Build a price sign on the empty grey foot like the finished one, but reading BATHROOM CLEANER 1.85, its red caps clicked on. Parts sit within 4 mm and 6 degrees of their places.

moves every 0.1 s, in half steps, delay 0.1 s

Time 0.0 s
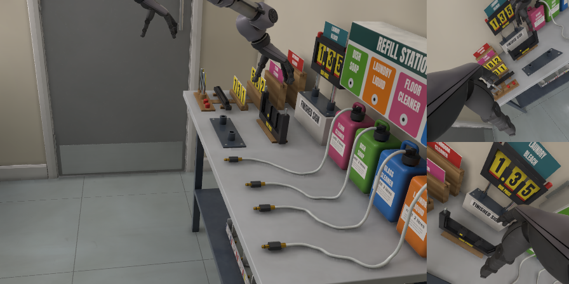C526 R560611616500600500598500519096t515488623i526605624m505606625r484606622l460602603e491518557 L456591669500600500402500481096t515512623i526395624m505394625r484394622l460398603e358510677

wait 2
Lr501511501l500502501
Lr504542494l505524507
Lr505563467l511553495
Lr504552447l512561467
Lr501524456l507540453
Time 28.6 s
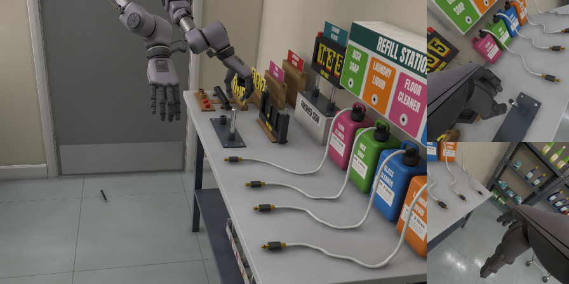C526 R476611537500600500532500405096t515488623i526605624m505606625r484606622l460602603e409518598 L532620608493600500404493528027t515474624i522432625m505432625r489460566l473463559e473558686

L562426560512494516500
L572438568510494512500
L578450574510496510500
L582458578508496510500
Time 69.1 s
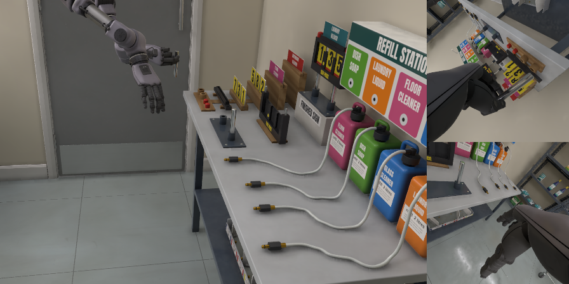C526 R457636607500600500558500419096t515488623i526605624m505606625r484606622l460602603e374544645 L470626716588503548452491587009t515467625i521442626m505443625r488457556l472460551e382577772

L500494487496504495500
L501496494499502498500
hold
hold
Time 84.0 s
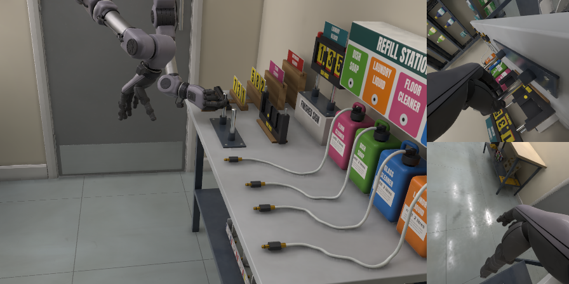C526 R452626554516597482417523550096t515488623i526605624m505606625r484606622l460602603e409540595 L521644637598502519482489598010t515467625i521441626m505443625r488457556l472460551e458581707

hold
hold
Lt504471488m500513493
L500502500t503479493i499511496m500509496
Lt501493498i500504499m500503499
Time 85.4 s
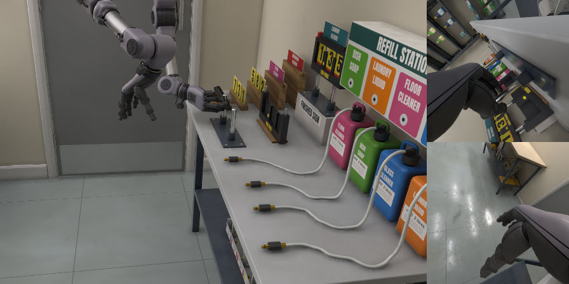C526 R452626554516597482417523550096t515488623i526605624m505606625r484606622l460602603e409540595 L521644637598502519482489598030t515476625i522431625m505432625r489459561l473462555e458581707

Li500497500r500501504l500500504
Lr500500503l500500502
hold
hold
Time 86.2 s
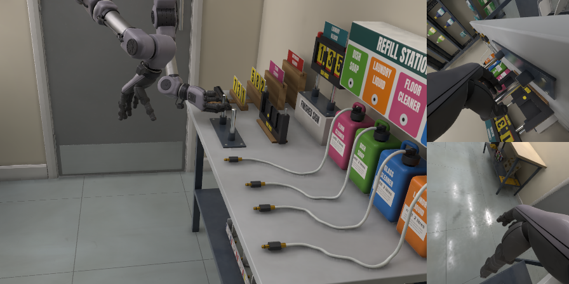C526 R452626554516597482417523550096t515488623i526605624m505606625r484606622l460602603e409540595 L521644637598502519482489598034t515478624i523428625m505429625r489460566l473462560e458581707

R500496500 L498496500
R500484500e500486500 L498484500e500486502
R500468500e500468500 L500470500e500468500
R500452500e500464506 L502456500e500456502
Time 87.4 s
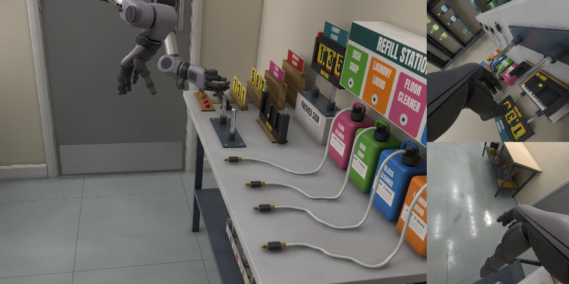C526 R452603554515597482417523550096t515488623i526605624m505606625r484606622l460602603e409524599 L521622638598502519482489598034t515478624i523428625m505429625r489460566l473462560e458560708

R500480500e504430472 L500482500e504470490
hold
hold
hold
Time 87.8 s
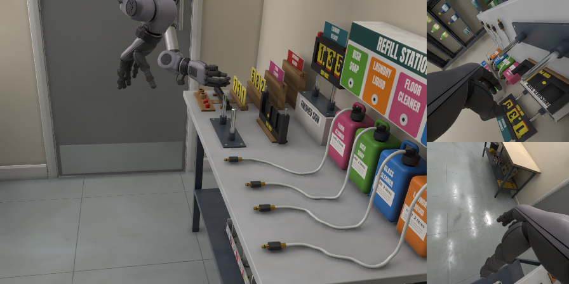C526 R452601554515597482417523550096t515488623i526605624m505606625r484606622l460602603e409516595 L521620638598502519482489598034t515478624i523428625m505429625r489460566l473462560e458556707

hold
L506500496496496504500t500499500
R500500500 L514502496492492508500t500496500i500504500m500504500
L524504492484486514500t500495500i500505500m500505500
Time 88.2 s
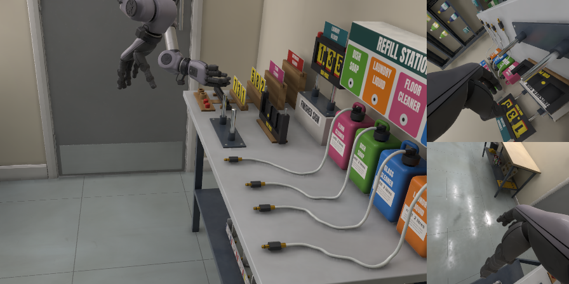C526 R452601554515597482417523550096t515488623i526605624m505606625r484606622l460602603e409516596 L522620637598505521479491597033t515477624i523429625m505429625r489460566l473462560e458556706

L532504492480480518500t500495500i500505500m500505500
L538506488478478520500t500496500i500505500m500505500
L540504486476478520500t500498500i500502500m500501500
L542506490476476520500t500496499i500502499m500502499l500500499
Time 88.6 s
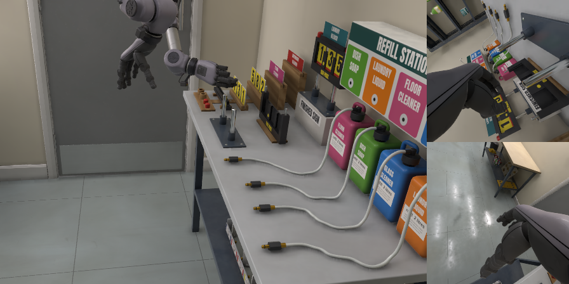C526 R452601554516597482417523550096t515488623i526605624m505606625r484606622l460602603e409516596 L529622636592522533466502594021t515472624i522435625m505435625r489460566l473462560e461557702

L542504490474476520500t500499500i500501500m500501500
L544504490474476520500t500499500m500501500
L544504488474476518500t500495499i500503500m500502500r500500499l500500499
L544506488474478518500t500500501i500501500m500501500r500500501l500500501
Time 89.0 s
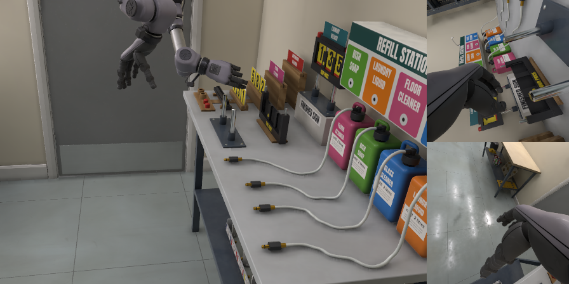C526 R452601554516597482417523550096t515488623i526605624m505606625r484606622l460602603e409516596 L538624634581541542449513585018t515469624i522436625m505436625r489460566l473462559e465558696

L544506490474476518500t500498500i500501500m500501500r500500501
L544504492474476518500t500493498i500504499m500504499r500500498l500500499
L542506490474476516500t500501500i500500501m500500501r501500500l500501500
L542506490474478516500i500499500
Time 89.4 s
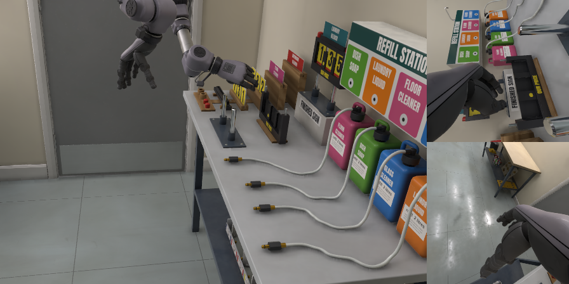C526 R452601554516597482417523550096t515488623i526605624m505606625r484606622l460602603e409516595 L546626632567558545434521572010t515464623i522439625m505439625r489460565l473462559e471558691

L540506492474478516500t500505501l500500501
L540506494472476516500m500499500
L538508494472476516500
L538508494474476516500
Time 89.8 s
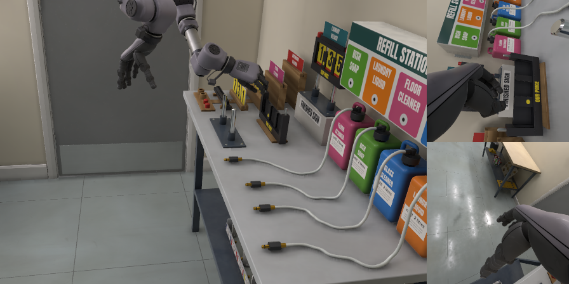C526 R452601554516597482417523550096t515488623i526605624m505606625r484606622l460602603e409516595 L554628631553574542421525556017t515469624i522437625m505437626r489460566l473462560e477558687

L536508494472476516500
L534508494472476514500
L532510496474476514500
L532510498474476514500
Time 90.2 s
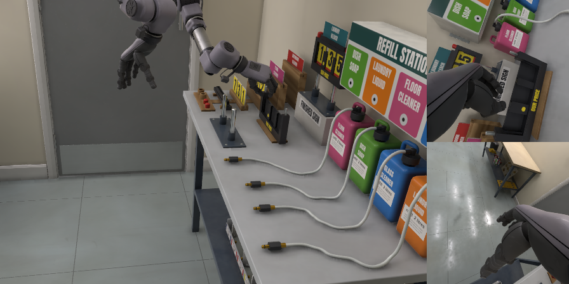C526 R452601554516597482417523550096t515488623i526605624m505606625r484606622l460602603e409516595 L560630630537586534410525536017t515469624i522437625m505437626r489460566l473462560e482557683

L530508498472476514500
L528510500472474516500
L526512498472474516500
L524510498472476514500
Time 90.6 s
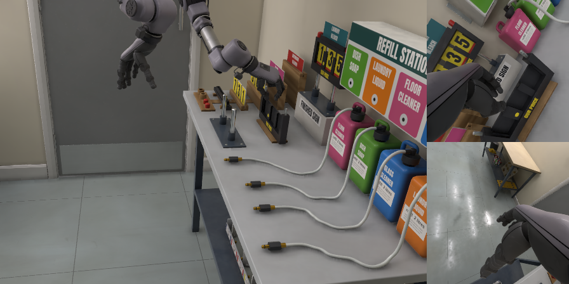C526 R452601554516597482417523550096t515488623i526605624m505606625r484606622l460602603e409515595 L566633629523595522403520515017t515469624i522437625m505437626r489460566l473462560e488555681

L522512500474476514500
L522510502474476512500
L518508498476478512500
L512508502482484510500
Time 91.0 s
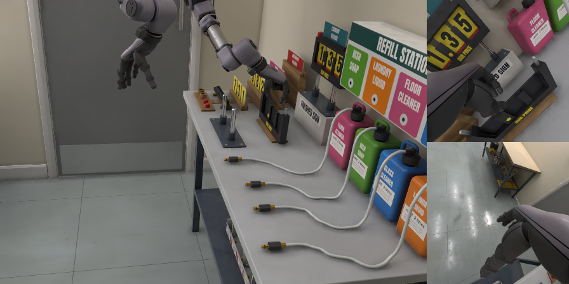C526 R452601554516597482417523550096t515488623i526605624m505606625r484606622l460602603e409515595 L569635628512599506401512496017t515469624i522437625m505437626r489460566l473462560e492554680

L508506502488488506500
L504502500494494502500
hold
hold
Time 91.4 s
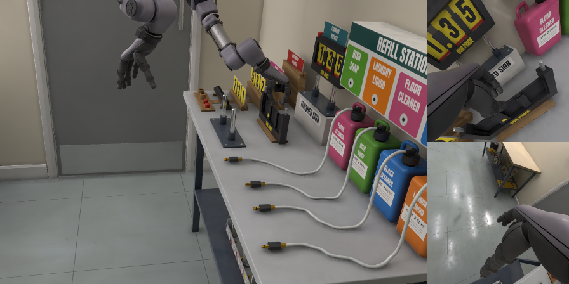C526 R452601554516597482417523550096t515488623i526605624m505606625r484606622l460602603e409515595 L570636628509600501401509489017t515469624i522437625m505437626r489460566l473462560e493553680

hold
L496512502
L494524504500500502500
L494538504
L498546502500500500500t500499500i500501500m500502500
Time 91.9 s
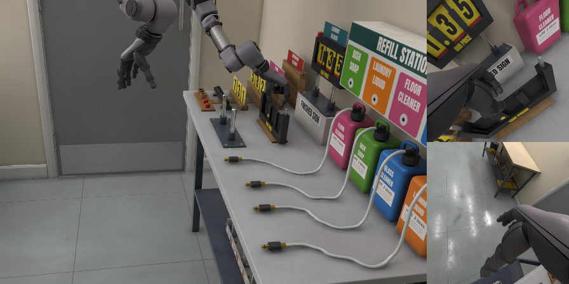C526 R452601554515597482417523550096t515488623i526605624m505606625r484606622l460602603e409515595 L570640629508600501401508489017t515469624i522437625m505437626r489460566l473462560e493553677

L500544500t500495500i500504500m500505500
L500532500m500506500
L500516500t500496500i500504500m500506500
Lt500496500i500504500m500506499
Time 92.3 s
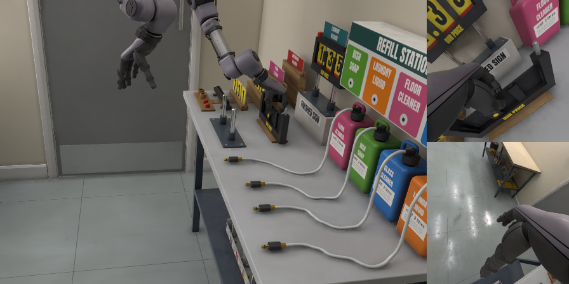C526 R452601554516597482417523550096t515488623i526605624m505606625r484606622l460602603e409515595 L570647629508600501401508490008t515465624i522441625m505443626r489460566l473462560e494552670

L500502500t500496500i500504500m500506499
Lt500496500i500504500m500505500
Lt500496500i500505500m500499500
Lt500501500i500505500m500499500
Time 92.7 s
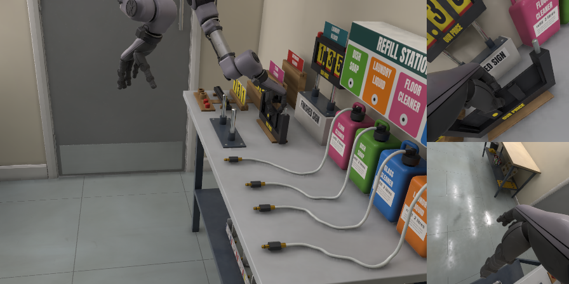C526 R452601554516597482417523550096t515488623i526605624m505606625r484606622l460602603e409515595 L570647629508600501401508490001t515462625i521445625m505447626r489460566l473462560e494552669

Lt501493498i500502499m500504498
Lt502480492i499508496m500511495r500500498l500500498
Lt504468485i499513493m500516492r500500497
L498500502t505466482i499516492m500517490l500500497
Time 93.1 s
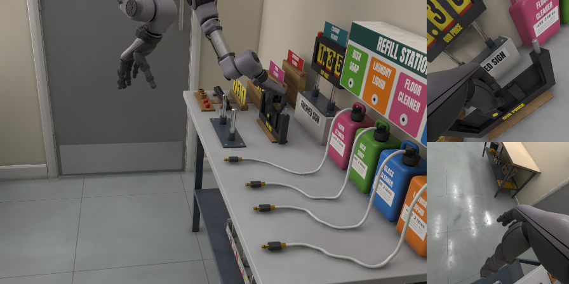C526 R452601554515597482417523550096t515488623i526605624m505606625r484606622l460602603e409515595 L570647629508600501401508489000t515460624i521447625m505448625r489460564l473462558e494552669

Lr500500497
Lr500500497l500500498
Lt505468483l500500498
Lr500500497l500500498
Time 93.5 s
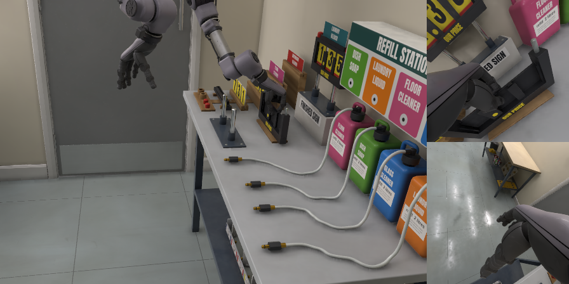C526 R452601554515597482417523550096t515488623i526605624m505606625r484606622l460602603e409515595 L569647629508600501401508490000t515460624i521446625m505448625r489460561l473462556e494552670

L502488500
L502470500r500499497l500499498
L498444498
L490416496
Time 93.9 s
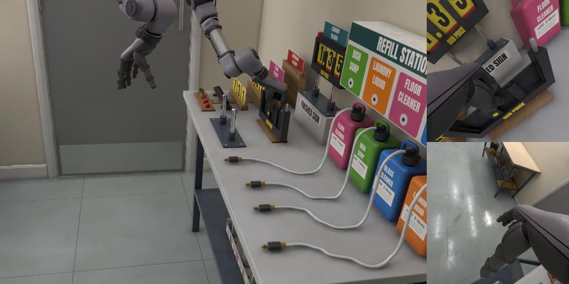C526 R452601554515597482417523550096t515488623i526605624m505606625r484606622l460602603e409515595 L569642629508600501401508489000t515460624i521446625m505448625r488459558l473461553e493553676

L474398494r500499498l500499498
L456394492
L436406490
L418414484
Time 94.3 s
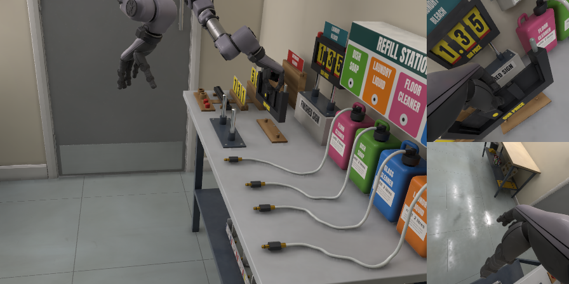C526 R452601554515597482417523550096t515488623i526605624m505606625r484606622l460602603e409515595 L561621627508600501401508490000t515460624i521446625m505448625r488458556l472461551e489555691

L406436481
L396452479
L390476479
L396498481
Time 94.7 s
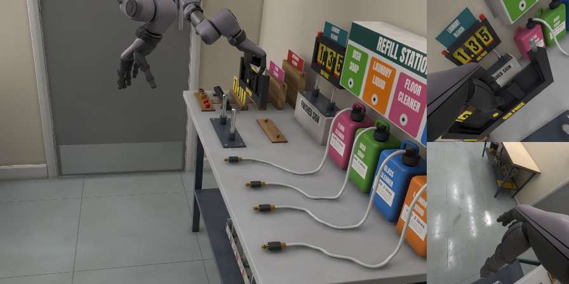C526 R452601554515597482417523550096t515488623i526605624m505606625r484606622l460602603e409515595 L540611624508600501401508490000t515460624i521446625m505448625r488458556l472461551e474558693

L414512484
L438520488
L466516492
L486508496
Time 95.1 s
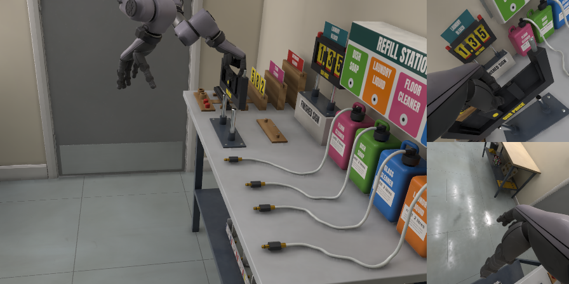C526 R452601554515597482417523550096t515488623i526605624m505606625r484606622l460602603e409515595 L527615621508600501401508489000t515460624i521446625m505448625r488458556l472461551e461559690

hold
hold
hold
L502500498500504500500
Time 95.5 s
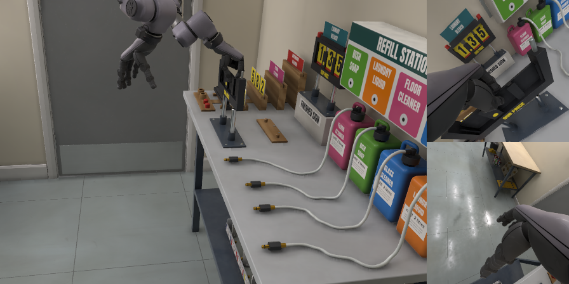C526 R452601554515597482417523550096t515488623i526605624m505606625r484606622l460602603e409515595 L526615621508600501401508490000t515460624i521446625m505448625r488458556l472461551e461559690

L502500498502506500500
L502500498502506500500
L502502496500506500500
L502508498
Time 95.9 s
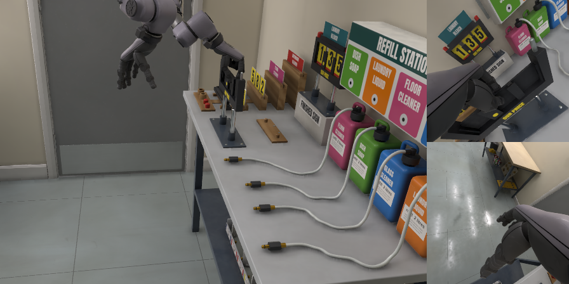C526 R452601554515597482417523550096t515488623i526605624m505606625r484606622l460602603e409515595 L527615620508600502401508494000t515460624i521446625m505448625r488458556l472461551e461559691

L500516500
L500518500
L500516498
L500510500
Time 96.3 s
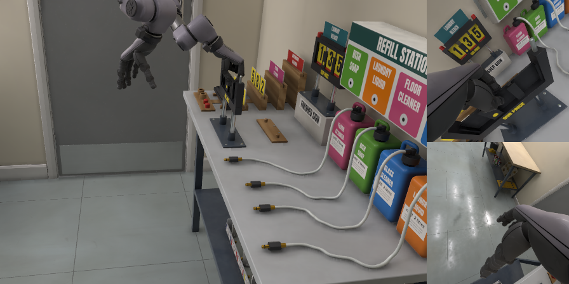C526 R452601554515597482417523550096t515488623i526605624m505606625r484606622l460602603e409515595 L527619620508600501401508494000t515460624i521446625m505448625r488458556l472461551e461559690

hold
hold
hold
L500508500t504469484m500518489r500499500l500499499
L500516500t503476489i499513494m500514492
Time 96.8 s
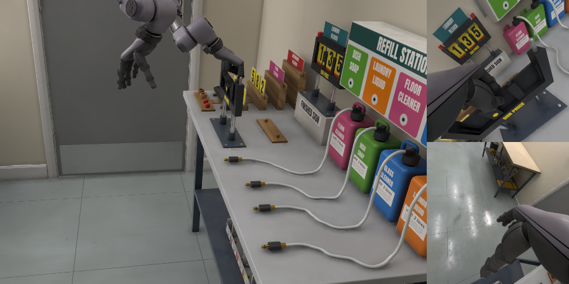C526 R452601554515597482417523550096t515488623i526605624m505606625r484606622l460602603e409515595 L527620620508600501401508494000t515460624i521446625m505448625r488458556l472461551e461559690

L500518500t501491497i500504498m500505498l500500501
L502516500t500501500i500499500m500499500r500501500l500501501
hold
Li500499500m500499500
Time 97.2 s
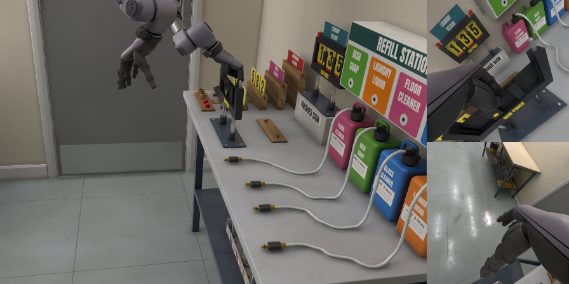C526 R452601554515597482417523550096t515488623i526605624m505606625r484606622l460602603e409515595 L527623621508600501401508494001t515462624i521445625m505447625r488458556l472461552e462559690

Lt500500499i500499500m500499500
Lt500502500i500497500m500497500
Lt500507500i501493500m500491499r500501503l500501502
Lt500508500r500501505l500501504
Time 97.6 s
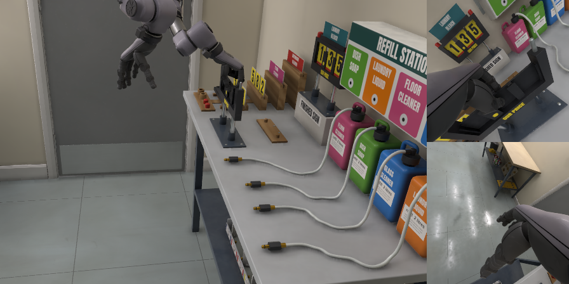C526 R452601554515597482417523550096t515488623i526605624m505606625r484606622l460602603e409515595 L527623621508600501401508494004t515463624i521443625m505445625r488458556l472461552e462559690

Lt500505500m500494500r500500507l500501505
Lr500501506l500501505
Lr500501505
Ll500500502
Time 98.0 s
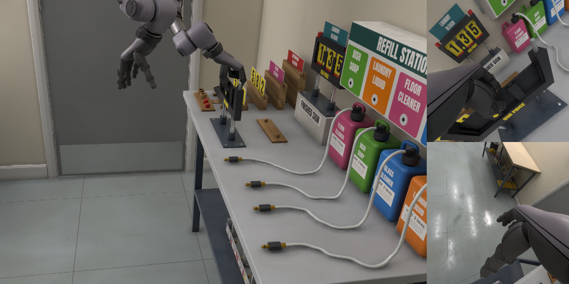C526 R452601554515597482417523550096t515488623i526605624m505606625r484606622l460602603e409515595 L527623621508600501401508494017t515470624i522437625m505437625r489460563l473462558e462559690

L500488500r500500502l500500501
L500470500l500500501
L500452500
L500444502
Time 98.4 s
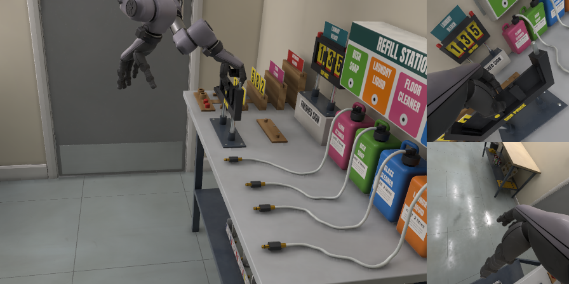C526 R452601554516597482417523550096t515488623i526605624m505606625r484606622l460602603e409515595 L527619621508600501401508494017t515469624i522437625m505437625r489460566l473462559e461559691

L506444514
L514448530
L524458554500498500500
L532470574
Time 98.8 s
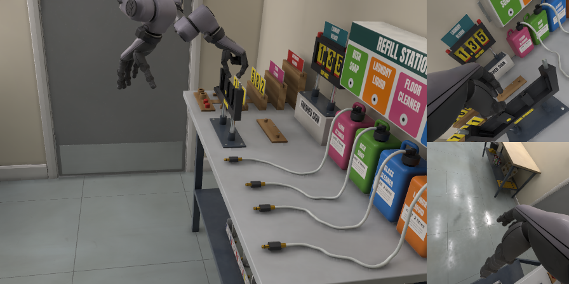C526 R452601554516597482417523550096t515488623i526605624m505606625r484606622l460602603e409515595 L529608625508600501401508494017t515469624i522437625m505437625r489460566l473462559e464558698

L535486592500498500500
L537504606
L535524606500498500500
L531536604
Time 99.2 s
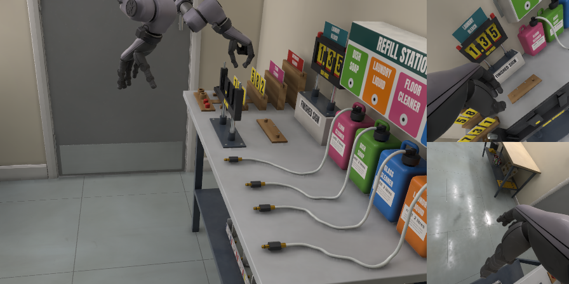C526 R452601554516597482417523550096t515488623i526605624m505606625r484606622l460602603e409515595 L536607644508600501401508493017t515469624i522437625m505437625r489460566l473462559e474551719

L527548600500498500500
L525560598
L521568590500498498500
L520572586500498498500
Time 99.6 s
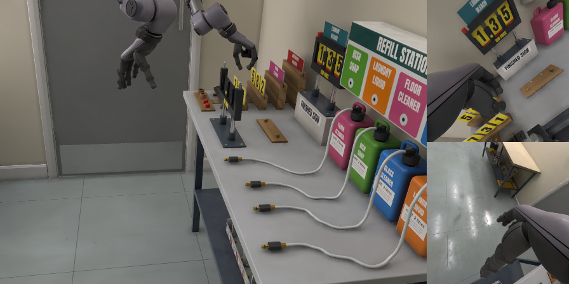C526 R452601554516597482417523550096t515488623i526605624m505606625r484606622l460602603e409515595 L542617664508600501401508492017t515469624i522437625m505437625r489460566l473462559e481542733

L516576582
L514576576500498500500
L510566562
L506548544
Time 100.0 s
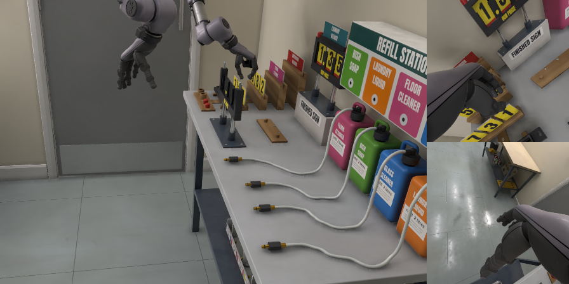C526 R452601554516597482417523550096t515488623i526605624m505606625r484606622l460602603e409515595 L545633681509600501401509490017t515469624i522437625m505437625r489460566l473462559e481540735

L504528524
L502510508
hold
hold
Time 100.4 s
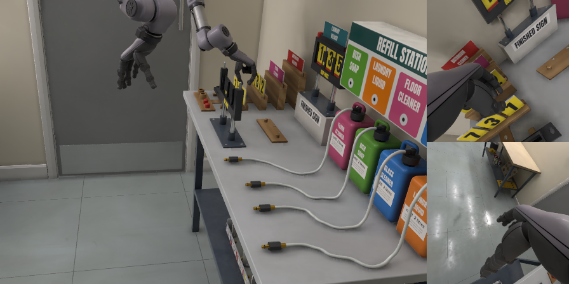C526 R452601554515597482417523550096t515488623i526605624m505606625r484606622l460602603e409515595 L545638685509600501401509490017t515469624i522437625m505437625r489460566l473462559e481541735

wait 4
L500500498
hold
hold
hold
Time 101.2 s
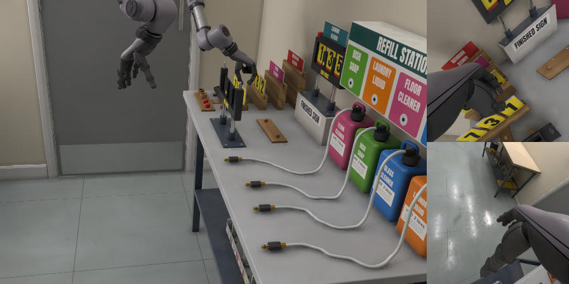C526 R452601554515597482417523550096t515488623i526605624m505606625r484606622l460602603e409515595 L545638685509600501401509490017t515469624i522437625m505437625r489460566l473462559e481541735

L498518500
L498536502t500499500i500501500m500501500
L498544500t500496500i500504500m500505500
L498538502498502500500
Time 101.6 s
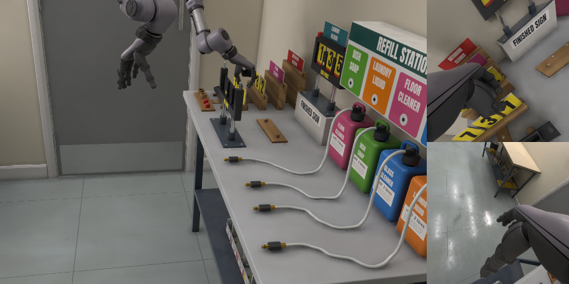C526 R452601554515597482417523550096t515488623i526605624m505606625r484606622l460602603e409515595 L545643685509600501401509490015t515468624i522438625m505439625r489460566l473462559e480544731

L500522500t500496500i500504500m500505500
L500508502500500500500t500497500i500504500m500505500
L500500500t500497500i500504500m500505500
Lt500497500i500504500m500505500
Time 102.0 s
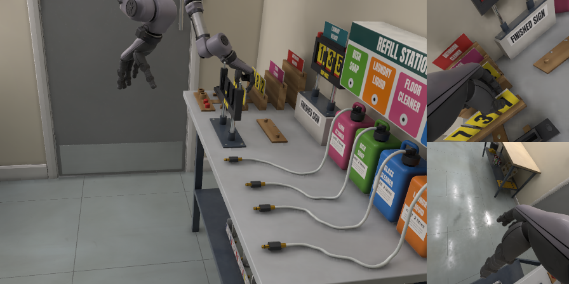C526 R452601554516597482417523550096t515488623i526605624m505606625r484606622l460602603e409515595 L545646685509600501401509491005t515464624i521443625m505445625r489460566l473462559e479545729

Lt500496500i500505500m500504500
Lt500498500i500505500m500501500
L500498500t500496499i500501499m500502499
L500484500t501488496i500504498m500506497r500499498l500500498
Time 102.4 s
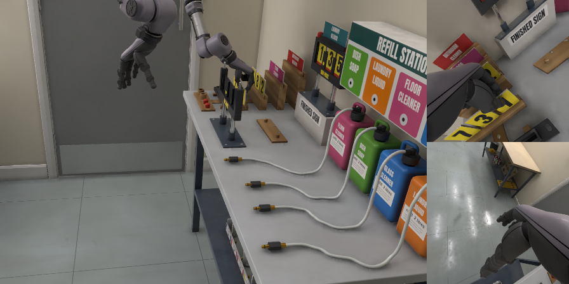C526 R452601554516597482417523550096t515488623i526605624m505606625r484606622l460602603e409515595 L545646685509600501401509491001t515463625i521446626m505447626r489460566l473462559e479545729

L500466500t502480492i499508496m500510495r500500497
L502454494t503480491i499509496m500510494l500500497
L504452486t503480492i499511496m500511494r500500497
L506442464t502481492r500500497l500500498
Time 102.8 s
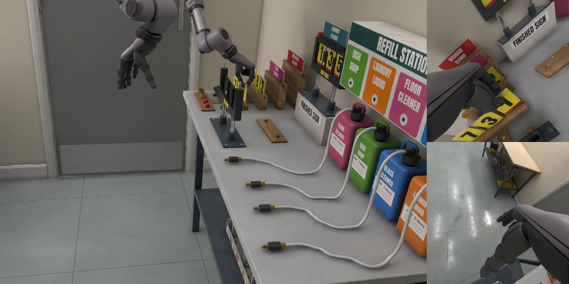C526 R452601554516597482417523550096t515488623i526605624m505606625r484606622l460602603e409515595 L545638684509600501401509491000t515461624i521446625m505448625r489460563l473462556e481541734

L506430446l500500498
L504420428m500510495r500500497l500500498
L500422422
L496422416r500499497l500499498
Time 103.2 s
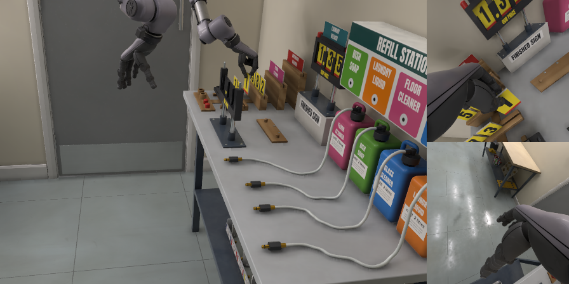C526 R452601554515597482417523550096t515488623i526605624m505606625r484606622l460602603e409515595 L546623671509600501401509491000t515461624i521447625m505449625r489460559l473462554e484541734

L492426416
L484428416
L478432414r500499498l500499498
L468436414
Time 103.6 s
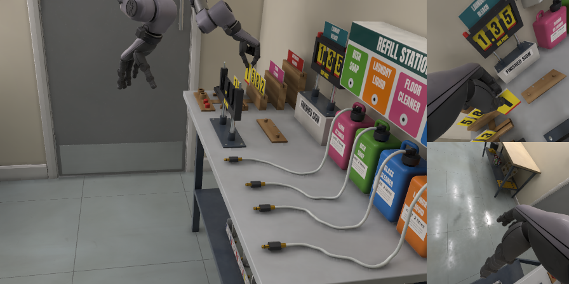C526 R452601554515597482417523550096t515488623i526605624m505606625r484606622l460602603e409515595 L543608653509600501401509491000t515461624i521447625m505449625r488459557l473461552e483546725

L458442416
L448454430
L442466444
L440482466
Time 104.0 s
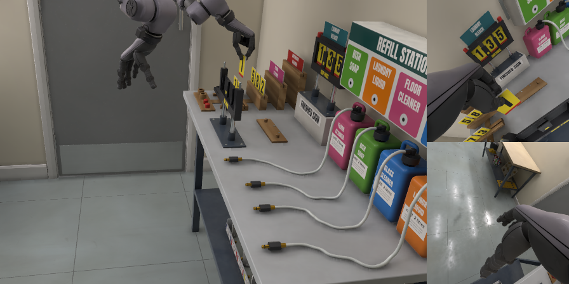C526 R452601554515597482417523550096t515488623i526605624m505606625r484606622l460602603e409515595 L533598638509600501401509491000t515461624i521447625m505449625r488458556l472461551e471555711

L442494484
L452504502
L462506510
L480506510
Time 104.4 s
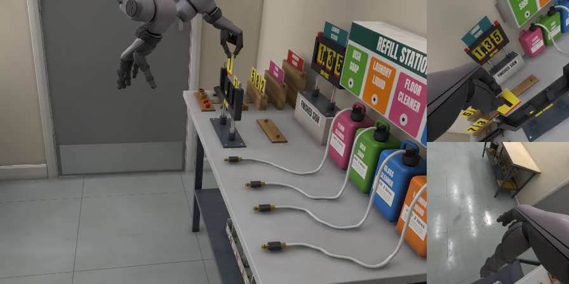C526 R452601554515597482417523550096t515488623i526605624m505606625r484606622l460602603e409515595 L523597637509600501401509491000t515461624i521447625m505449625r488458556l472461551e458556708

hold
hold
L500500500
hold
L500500502500502500500
